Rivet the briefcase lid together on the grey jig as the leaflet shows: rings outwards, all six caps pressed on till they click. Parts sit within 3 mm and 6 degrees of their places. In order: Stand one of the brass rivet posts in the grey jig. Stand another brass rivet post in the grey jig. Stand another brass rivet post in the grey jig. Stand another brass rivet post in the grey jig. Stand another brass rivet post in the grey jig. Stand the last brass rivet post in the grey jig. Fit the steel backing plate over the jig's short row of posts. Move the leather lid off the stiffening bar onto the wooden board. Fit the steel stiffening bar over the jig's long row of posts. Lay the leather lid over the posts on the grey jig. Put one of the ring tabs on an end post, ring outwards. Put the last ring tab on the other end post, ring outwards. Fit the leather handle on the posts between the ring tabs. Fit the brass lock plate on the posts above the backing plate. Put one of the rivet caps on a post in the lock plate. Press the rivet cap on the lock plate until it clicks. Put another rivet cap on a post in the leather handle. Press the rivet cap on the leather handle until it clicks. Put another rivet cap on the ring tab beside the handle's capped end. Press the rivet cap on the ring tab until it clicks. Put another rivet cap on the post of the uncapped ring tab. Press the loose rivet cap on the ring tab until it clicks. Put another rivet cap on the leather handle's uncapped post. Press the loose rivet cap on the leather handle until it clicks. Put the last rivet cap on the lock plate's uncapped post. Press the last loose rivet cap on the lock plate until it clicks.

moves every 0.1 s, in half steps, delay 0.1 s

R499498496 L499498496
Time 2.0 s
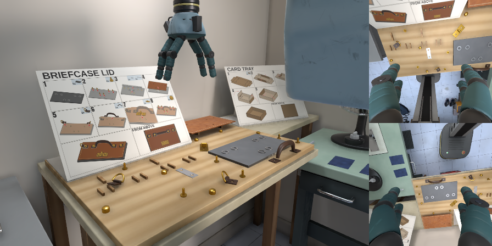C515 R592493423500600500418500443112t519434631i519566631m481566631r481434631e653471393 L502512404500600500582500557112t519566631i519434631m481434631r481566631e467466336

R499500496 L499500496
Re503488497 Le501496503
Re508474490 Le499492502
Re512460485 L499500497e499486502
Re514450484 Le499482502
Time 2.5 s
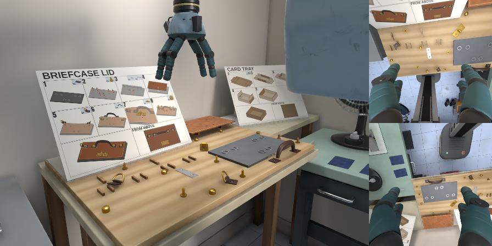C515 R591493423500600500418500443112t519434631i519566631m481566631r481434631e654469392 L502512404500600500582500557112t519566631i519434631m481434631r481566631e467466336

Re513442481 Le499478502
Re512438483 Le500476500
Re512438485 Le500474500
Re508444488 Le500476500
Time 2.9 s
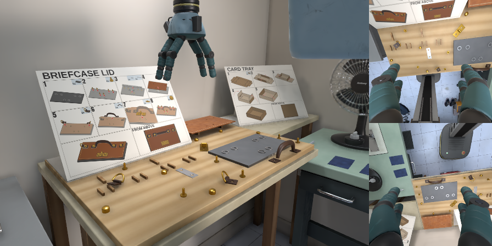C515 R591493423500600499418500443112t519434631i519566631m481566631r481434631e657457388 L502512404500600500582500557112t519566631i519434631m481434631r481566631e466461336

Re506450489 Le500478500
Re504460493 L501498496e500482500
R501496498e501472496 Le502488501
hold
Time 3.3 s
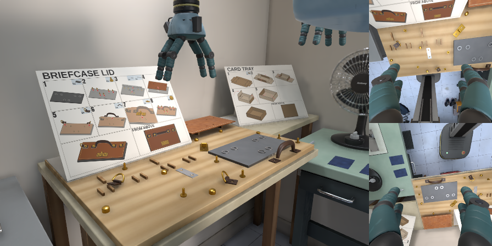C515 R592493423500600499418500443112t519434631i519566631m481566631r481434631e658449386 L502512404500600500582500557112t519566631i519434631m481434631r481566631e466457336

hold
R499498496
hold
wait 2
R499500497500498500500
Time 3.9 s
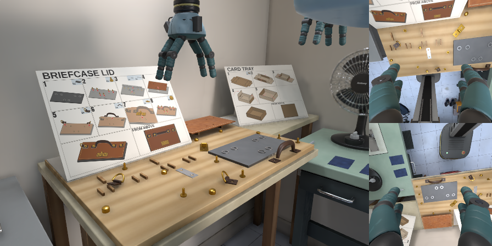C515 R592493423500600500418500443112t519434631i519566631m481566631r481434631e658448386 L502512404500600500582500557112t519566631i519434631m481434631r481566631e466457336

R493506496500488500500
R485520495499472502500
R474534491499450504500
R462548487498428506500
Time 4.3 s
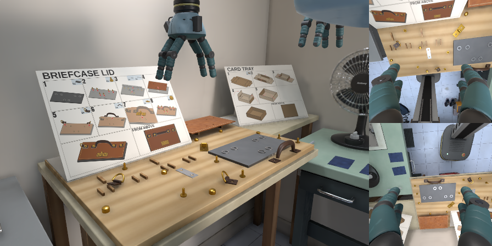C515 R590495422499600499424499435112t519434631i519566631m481566631r481434631e658449387 L502512404500600500582500557112t519566631i519434631m481434631r481566631e466457336

R451560481497408508500
R441570475497390508500e472546537
R431576466499374508500e465550541
R422580456503358510500e455546544
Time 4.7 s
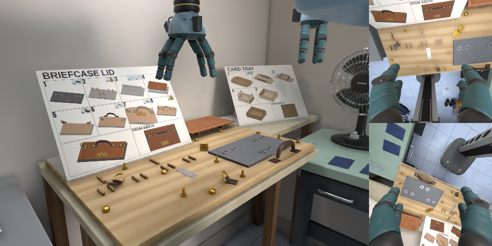C515 R581506420497600496471495404112t519434631i519566631m481566631r481434631e654456392 L502512404500600500582500557112t519566631i519434631m481434631r481566631e466457336

R419580447505346510500e453530545
R419578440508338509500e446522547
R427574437508336507500e442514546
R435570436508336507500e439510542
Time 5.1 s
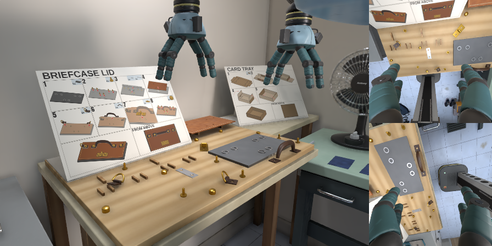C515 R568521411496600494559498419112t519434631i519566631m481566631r481434631e646462399 L502512404500600500582500557112t519566631i519434631m481434631r481566631e466457336

R446562435509342505500e443506537
R458556439509352503500e444502534
R468548445510366501500e450496529 L499498496
R478542454508384501500e456496523
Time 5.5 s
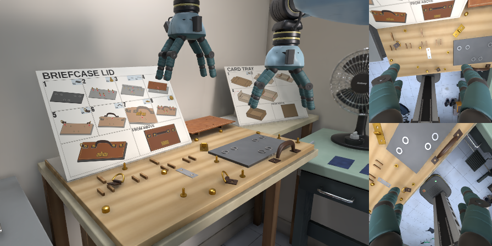C515 R558533400499600497600502509112t519434631i519566631m481566631r481434631e633464408 L502512404500600500582500557112t519566631i519434631m481434631r481566631e466457336

R487532464506406500500e463494517
R492524474504430499500e473496512
R496514482503456499500e482496509
R499506489501478498500e490496505
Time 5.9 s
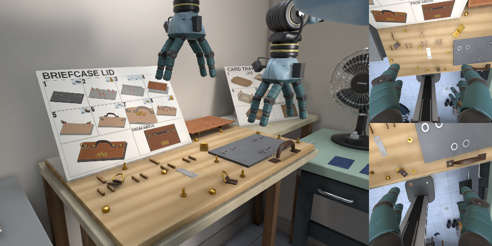C515 R556538395500600500586500552112t519434631i519566631m481566631r481434631e629463410 L502512404500600500582500557112t519566631i519434631m481434631r481566631e466457336

R500500494500492500500
hold
hold
hold
hold
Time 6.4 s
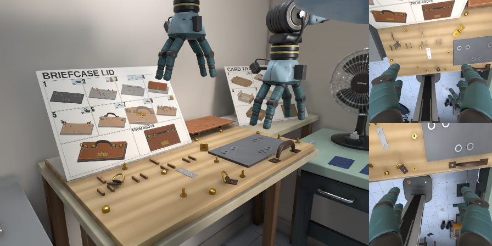C515 R556538395500600500582500557112t519434631i519566631m481566631r481434631e628462410 L502512404500600500582500557112t519566631i519434631m481434631r481566631e466457336

hold
hold
R499498496
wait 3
Rt500511500i500489500m500490500r500510500 L496502488t500489500i500511500m500511500r500489500
Rt500512500i500488500m500488500r500512500 L491508476t500488500i500512500m500512500r500488500
Rt500511500i500489500m500489500r500511500 L482516454t500489500i500511500m500511500r500489500
Rt500511499i500490499m500490499r500510499 L475524432t500489500i500511500m500511500r500489500
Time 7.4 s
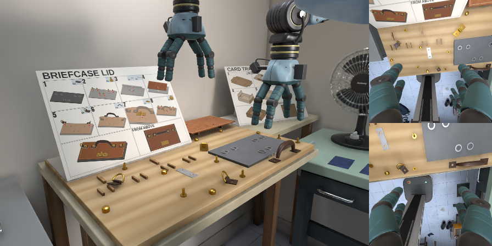C515 R556538394500600500582500557100t519443632i519558632m481559632r481441632e628462410 L502513403500600500582500557100t519558632i519441632m481441632r481559632e465457335

Rt500511500i500489500m500489500r500511500 L464534407t500489500i500511500m500511500r500489500
Rt500511500i500489500m500489500r500511500 L458542388t500489500i500511500m500511500r500489500
Rt500512500i500488500m500488500r500512500 L452548374t500489500i500511500m500511500r500489500
Rt500512500i500489500m500489500r500511500 L452550369t500489500i500511500m500511500r500489500
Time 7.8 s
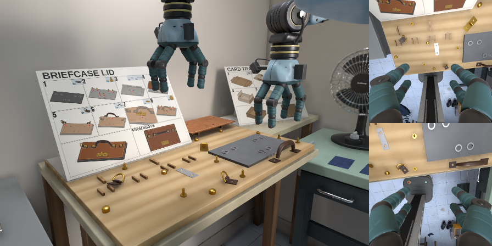C515 R556538394500600500582500557072t519457631i519545631m481545631r481455631e628462410 L495519387500600501582500557072t519543631i519455631m481455631r481545631e450460321

Rt500512500i500489500m500489500r500511500 L451552367t500489500i500511500m500511500r500489500
Rt500512500i500488500m500488500r500511500 L452550367t500488500i500511500m500511500r500489500
Rt500512500i500488500m500488500r500512500 L452552367t500488500i500512500m500512500r500488500
Rt500512500i500488500m500488500r500512500 L453550372498500499500t500487500i500512500m500512500r500488500
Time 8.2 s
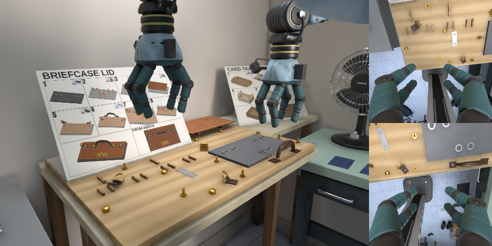C515 R556538394500600500582500557044t519472631i519532631m481532631r481467631e628462410 L487528364500600501582500557046t519529632i519467632m481467632r481533632e440463301

Rt500506500i500488500m500488500r500513500 L458546382t500494499i500513499m500513499r500487499
Rt500505500i500494500m500494500r500506500 L463538398t500494499i500506499m500506499r500494499
Ri500494500m500494500r500506500 L473528423t500497500i500506500m500506500r500494500
R501500498t500506499i500493498m500493498r500507498 L481520445t500494499i500507498m500507498r500493498
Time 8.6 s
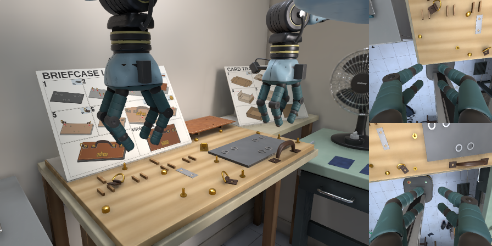C515 R556538394500600500582500557025t519480631i519521632m481521632r481479632e628462410 L480535347500600501582499557026t519520631i519479631m481479631r481521631e437465285

Rt500501500i500498500m500497500r500503500 L490512469t500499500i500503500m500503500r500497500
Rt500499500r500501500 Lt500494498i500510497m500510497r500490497
Lt500502501i500499501m500499501r500501501
Rm500501500
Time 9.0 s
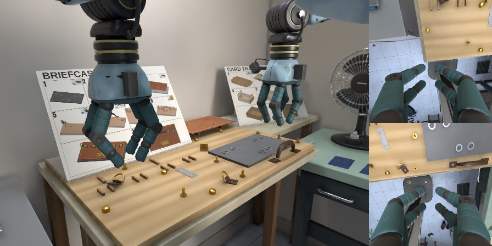C515 R556538394500600500582500557019t519483631i519518631m481517631r481483631e628462410 L477538340500600500582500557013t519515630i519486630m481486630r481515630e437465277

hold
hold
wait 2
R503500499 L503498497
hold
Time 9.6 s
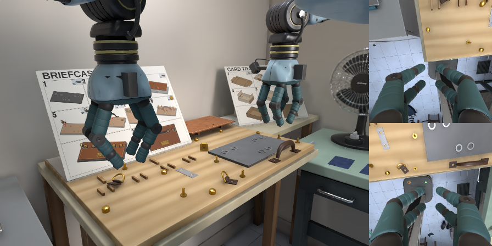C515 R556538394500600500582500557020t519482631i519518631m481518631r481483631e628462410 L477538340500600500582500557020t519518631i519482631m481482631r481518631e437465277

hold
R503498499
hold
hold
B501498500
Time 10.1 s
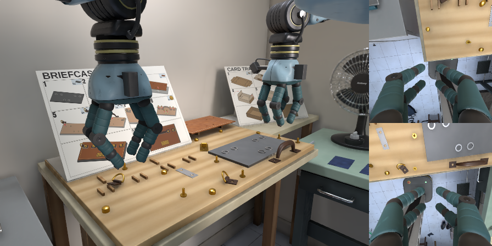C515 R556538394500600500582500557020t519482631i519518631m481518631r481483631e628462410 L478538340500600500582500557020t519518631i519482631m481482631r481518631e437465277

B504492502
B509483504
R503502503500500500500 B515473506
B519465507
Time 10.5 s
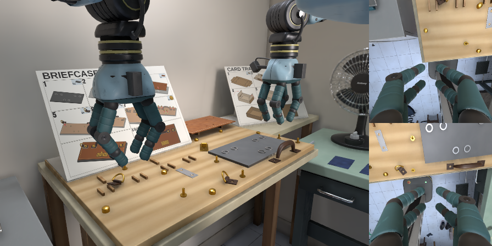C515 R558538400500600500582500558020t519482631i519518631m481518631r481483631e630462418 L480538345500600501582499558020t519518631i519482631m481482631r481518631e441465283

B523458509
B526452511
B529447512
B531443513
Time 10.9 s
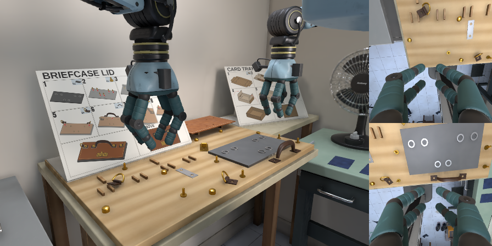C515 R564538418500600500580500560020t519482631i519518631m481518631r481483631e635463434 L488538361500600500580500560020t519518631i519482631m481482631r481518631e448465295

B533441513
R504500501 B533440513
B533441513
B532443513
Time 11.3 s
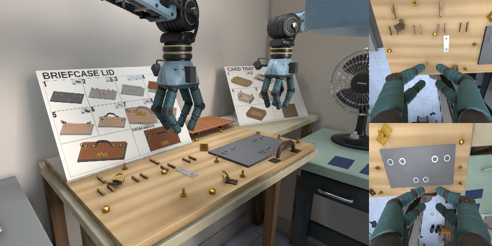C515 R573538445500600500578500563020t519482631i519518631m481518631r481483631e642463462 L499538384500600500578500563020t519518631i519482631m481482631r481518631e461465316

B530446512
B526451510
B523458509
B519465508
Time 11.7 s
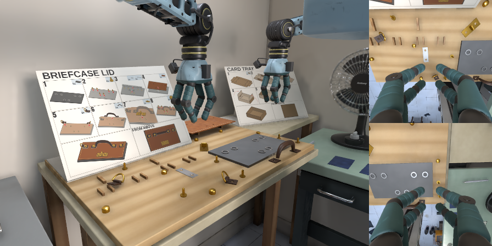C515 R580538470500600500575500566020t519482631i519518631m481518631r481483631e649462494 L508538407500600500575500566020t519518631i519482631m481482631r481518631e474465340

B515472506
B510481504
L498500495 B505491502
hold
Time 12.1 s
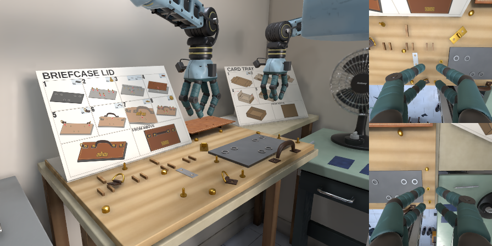C515 R582538479500600500574500567020t519482631i519518631m481518631r481483631e651462503 L511538415500600500574500567020t519518631i519482631m481482631r481518631e478465347

hold
hold
hold
hold
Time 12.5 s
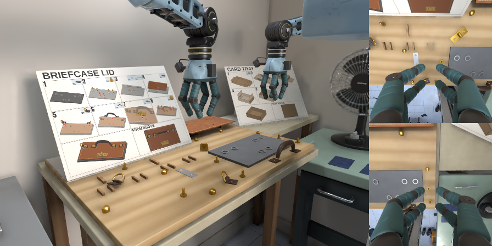C515 R581538478500600500574500567020t519482631i519518631m481518631r481483631e651462504 L510538414500600500574500567020t519518631i519482631m481482631r481518631e478465347

E503501
E521508
E551520
E581532
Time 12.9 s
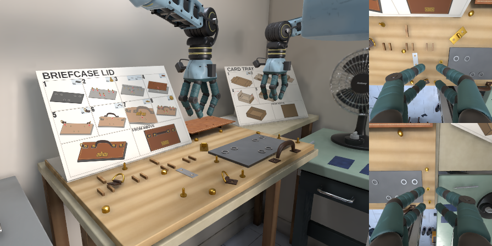C515 R582538479500600500574500567020t519482631i519518631m481518631r481483631e651462504 L511538415500600500574500567020t519518631i519482631m481482631r481518631e478465348

E597538
E591536
E565526
hold
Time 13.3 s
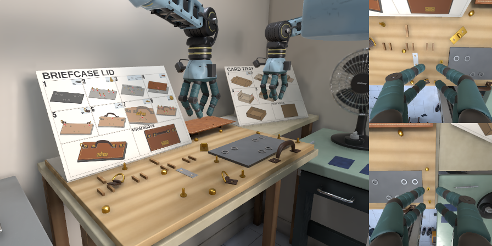C515 R582538479500600500574500567020t519482631i519518631m481518631r481483631e651462504 L510538415500600500574500567020t519518631i519482631m481482631r481518631e478465348

hold
hold
hold
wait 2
L506508498500510500500
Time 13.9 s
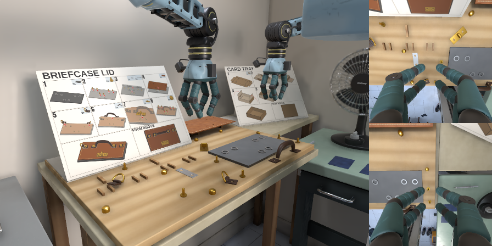C515 R582538479500600500574500567020t519482631i519518631m481518631r481483631e651462504 L510538415500600500574500567020t519518631i519482631m481482631r481518631e478465348

L513522498500522500500
L524544496500536500500
L534564496500548500500
L544590496500554500500
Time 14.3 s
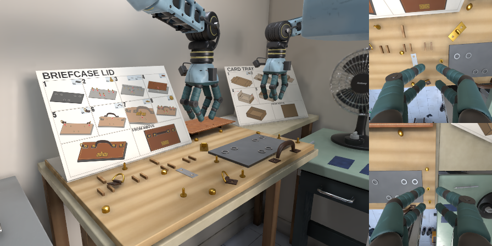C515 R582538479500600500574500567020t519482631i519518631m481518631r481483631e651462504 L513543414500600500583500556020t519518631i519482631m481482631r481518631e478467350

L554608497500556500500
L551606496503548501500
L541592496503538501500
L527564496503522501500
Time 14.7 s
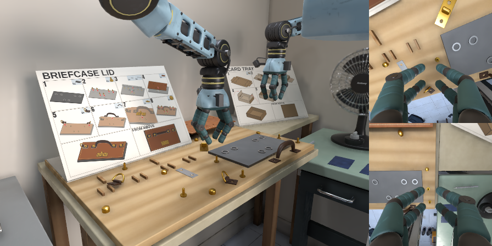C515 R582538479500600500574500567020t519482631i519518631m481518631r481483631e651462504 L521560414500600499596500527020t519518631i519482631m481482631r481518631e480476358

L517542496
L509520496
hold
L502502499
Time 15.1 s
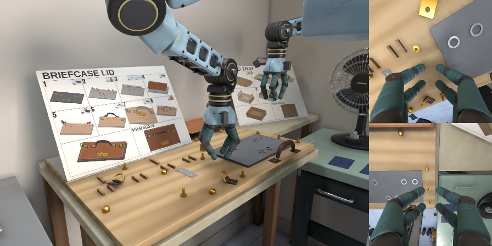C515 R582538479500600500574500567020t519482631i519518631m481518631r481483631e651462504 L524567414500600500598500521020t519518631i519482631m481482631r481518631e481479360

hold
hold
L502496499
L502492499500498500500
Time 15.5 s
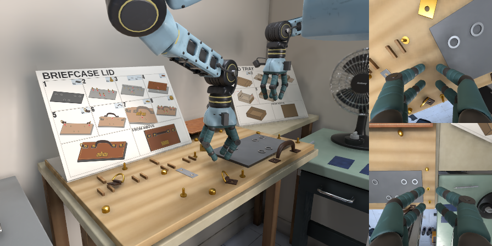C515 R582538479500600500574500567020t519482631i519518631m481518631r481483631e651462504 L524568414500600500598500521020t519518631i519482631m481482631r481518631e481479360

L500488500500484500500e497492502
L498484504500466500500
L491486511500440500500
L485488520500420500500
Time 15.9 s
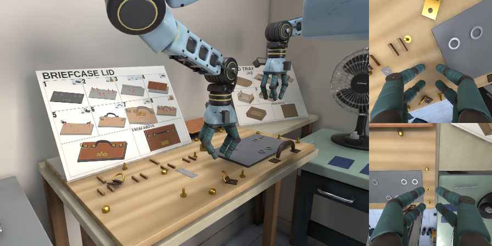C515 R582538479500600500574500567020t519482631i519518631m481518631r481483631e651463504 L524566414500600500596500529020t519518631i519482631m481482631r481518631e481478360

L480494524500406500500
L479498526500402500500
L478500528500400500500
L478500528500400500500
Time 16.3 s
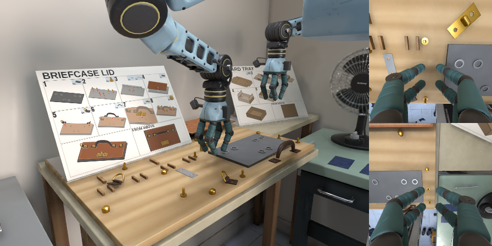C515 R582538479500600500574500567020t519482631i519518631m481518631r481483631e651463504 L520565418500600500569500573020t519518631i519482631m481482631r481518631e481480360

L478502528501402502500
L478502528501402502500e505510511
L479502526501402502500
L479502529500400500500
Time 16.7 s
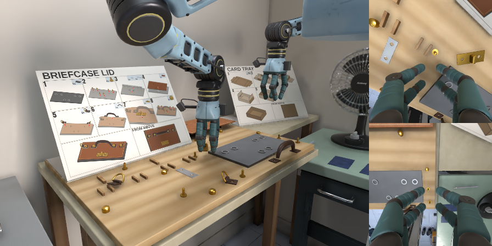C515 R582538479500600500574500567020t519482631i519518631m481518631r481483631e651463504 L516565423500600500516500599020t519518631i519482631m481482631r481518631e483483360

L481504528500400500500
L479504526500404500500
L483506521501418502500
L489508515501436502500
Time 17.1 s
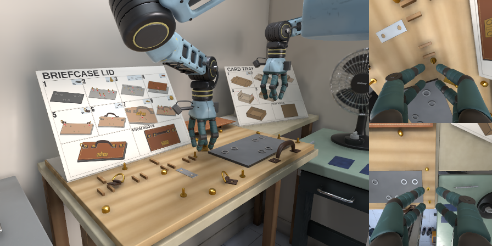C515 R582538479500600500574500567020t519482631i519518631m481518631r481483631e651462504 L513566429500600499458501591020t519518631i519482631m481482631r481518631e484486362

L495510506501462502500
L498508501
hold
hold
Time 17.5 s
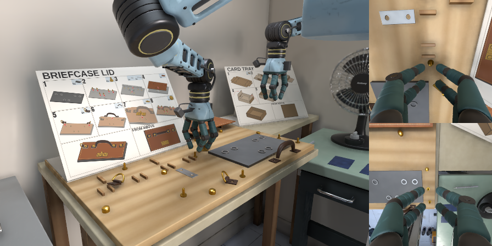C515 R582538479500600500574500567020t519482631i519518631m481518631r481483631e651462504 L511568431500600500433500575020t519518631i519482631m481482631r481518631e485488363

hold
L502512499t500494500i500505500m500505500r500495500
L504522499
L504524499t500494500i500506500m500506500r500495500
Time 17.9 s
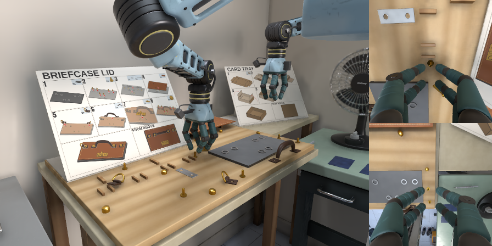C515 R582538479500600500574500567020t519482631i519518631m481518631r481483631e651462504 L511569431500600500433500575015t519515632i519484631m481484631r481516631e485488363

L502518499t500494500i500506500m500506500r500495500
L502510499t500494500i500505500m500505500r500495500
Lt500494500i500506500m500506500r500495500
L502502499t500499500i500501500m500506500r500495500
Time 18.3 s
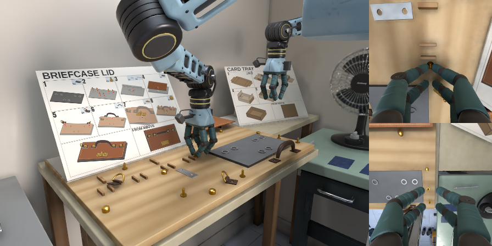C515 R582538479500600500574500567020t519482631i519518631m481518631r481483631e651462504 L512572431500600500434500575003t519508632i519490632m481491631r481510631e486490364

Lt500500499r500495500
Lt500495498i500507497m500504498r500496498
Lt500491496i500512495m500508495r500492495
L501492497i500512495m500509495r500491495
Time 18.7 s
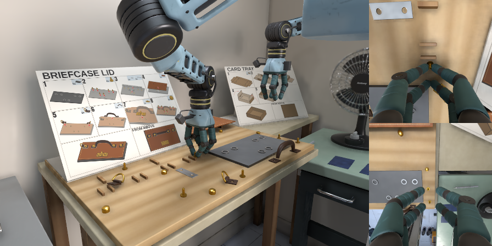C515 R582538479500600500574500567020t519482631i519518631m481518631r481483631e651462504 L512572431500600500434500575002t519508631i519490632m481494631r481507631e486490364

L503486498t500492497i500512495
L518476505
L541472513
L571472526
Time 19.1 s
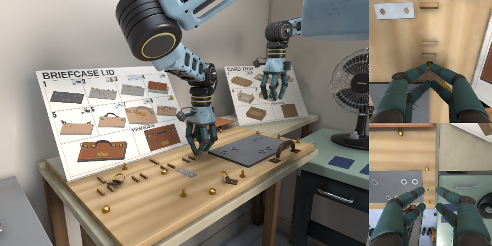C515 R582538479500600500574500567020t519482631i519518631m481518631r481483631e651462504 L514569432500600500434500575000t519507631i519490632m481495630r481507630e486490365

L597476535
L613482541e531524573
L615486539
L600498535
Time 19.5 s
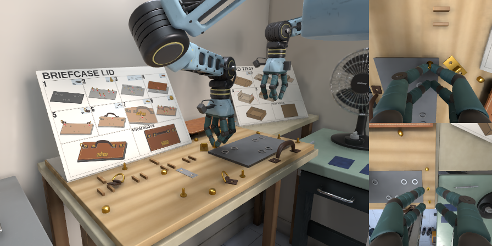C515 R582538479500600500574500567020t519482631i519518631m481518631r481483631e651462504 L529566438500600500434500575000t519507631i519490632m481495630r481507630e489493373

L580510525
L552516515
L529516507
L511510502
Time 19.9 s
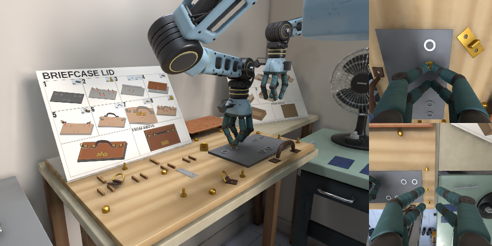C515 R582538479500600500574500567020t519482631i519518631m481518631r481483631e651462504 L543568442499600499434500575000t519507631i519490632m481495630r481507630e497497383

L504504499502498499500
hold
hold
hold
